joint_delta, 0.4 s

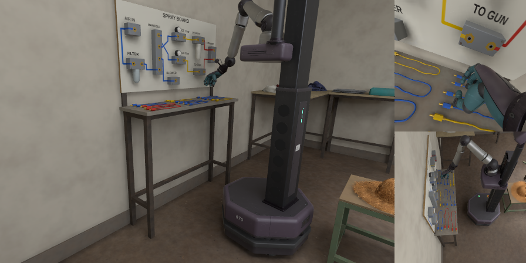R joints 25 62 8 101 -60 -28 45, 573 -44 873, 4 34 -94, 100 2 5, 9, tips 17 30 106, 18 65 107, 6 43 74, -10 40 66, -21 39 60. Torso joints 812. Base. Camera -670 1207 996, 71 -66 -25, -67 -74 2

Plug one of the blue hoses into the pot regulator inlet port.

R504640489279194486776500t500500500i500500500m500500501r500500500l501500500
